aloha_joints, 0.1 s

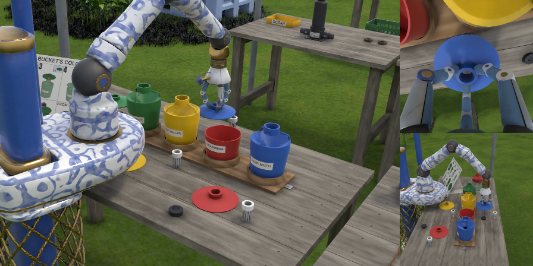R joints -6 44 -1 89 1 47 -58, 583 44 136, 1 0 -100, 46 89 0, 33, tips 0 -24 145, 22 13 145, -22 13 145. Torso joints 582. Base. Camera -604 -1228 875, 59 67 -44, 77 -64 4
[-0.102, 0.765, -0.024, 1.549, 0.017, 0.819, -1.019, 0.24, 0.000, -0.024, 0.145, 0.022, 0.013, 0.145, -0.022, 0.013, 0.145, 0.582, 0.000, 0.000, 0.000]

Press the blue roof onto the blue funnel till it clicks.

[-0.002, 0.707, -0.018, 1.572, 0.008, 0.861, -1.125, 0.13, 0.000, 0.005, 0.129, -0.015, -0.008, 0.118, 0.016, -0.010, 0.115, 0.582, 0.000, 0.000, 0.000]
